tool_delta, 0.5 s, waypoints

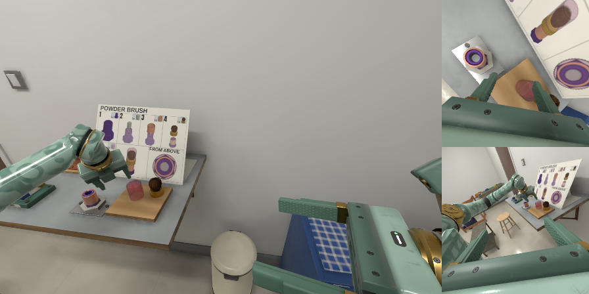R 71 200 151, -88 21 43, 46 14 87, 110. L -347 391 492, -11 89 44, 83 -16 53, 71. Base. Camera 1341, 0 48 88, 100 0 0

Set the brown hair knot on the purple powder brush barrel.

R500500500500500500500 L472586497526468449500 B500500500
